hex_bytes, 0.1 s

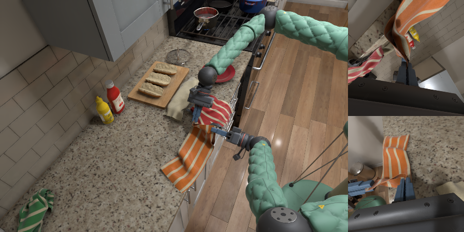R 32 837 675, -31 75 -59, -88 0 47, 2. L 114 844 613, -88 0 48, -31 -77 -56, 3. Base. Camera 1366, -6 76 64, 100 8 0

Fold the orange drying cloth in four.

7D37FF80E7FE81B7FDFFF8047D07FB7FB7FB853FDB800800800
